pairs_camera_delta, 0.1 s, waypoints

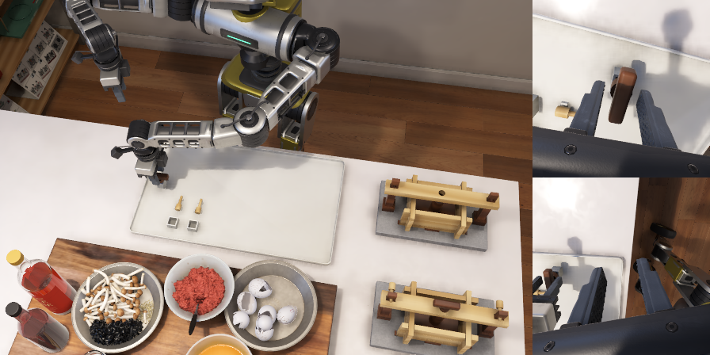R -411 -242 1570, 4 51 86, -10 -85 51, 34. L -316 -8 1611, 5 50 87, 17 -86 48, 36. Base. Camera 1432, -4 -51 -86

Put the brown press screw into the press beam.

R: rotation rx=+0.4 ry=+0.8 rz=+0.3 | L: position x=+0 y=+0 z=+0 grip=-36 | base forward=+1 left=+0 turn_left=+0.0
